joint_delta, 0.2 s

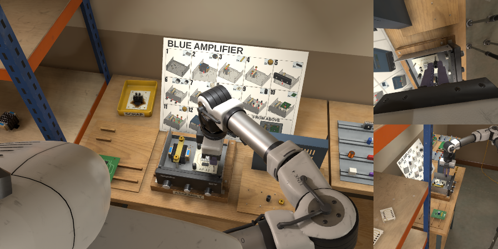R joints 75 104 -93 120 -80 80 -46, 645 -103 112, 0 0 -100, -100 -1 0, 11. Torso joints 677. Base. Camera 75 -190 961, 61 17 -77, 21 -98 -4

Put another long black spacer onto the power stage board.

R497495492501491494504497 B500500500
